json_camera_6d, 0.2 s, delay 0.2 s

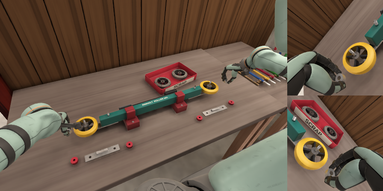R 425 -77 856, 0 74 67, -48 -59 65, 12, tips 13 27 104, 18 54 105, 3 51 105. L -283 131 621, -1 74 67, 32 64 -70, 12, tips 13 -26 104, 18 -52 105, 3 -50 104. Base. Camera 636, 1 -74 -67
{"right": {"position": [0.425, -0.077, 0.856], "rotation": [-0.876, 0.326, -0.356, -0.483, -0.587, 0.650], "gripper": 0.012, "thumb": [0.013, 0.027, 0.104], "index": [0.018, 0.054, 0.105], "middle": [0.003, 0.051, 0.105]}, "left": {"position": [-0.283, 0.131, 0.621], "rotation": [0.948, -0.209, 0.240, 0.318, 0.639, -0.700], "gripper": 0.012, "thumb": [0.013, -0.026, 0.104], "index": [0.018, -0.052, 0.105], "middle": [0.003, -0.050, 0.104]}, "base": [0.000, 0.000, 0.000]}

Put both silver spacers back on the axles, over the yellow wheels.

{"right": {"position": [0.358, -0.092, 0.860], "rotation": [-0.910, 0.274, -0.311, -0.414, -0.615, 0.671], "gripper": 0.000, "thumb": [0.015, 0.034, 0.102], "index": [0.018, 0.047, 0.103], "middle": [0.003, 0.050, 0.105]}, "left": {"position": [-0.247, 0.085, 0.660], "rotation": [0.919, -0.261, 0.294, 0.393, 0.620, -0.679], "gripper": 0.000, "thumb": [0.014, -0.033, 0.103], "index": [0.018, -0.046, 0.103], "middle": [0.004, -0.049, 0.104]}, "base": [0.000, 0.000, 0.000]}
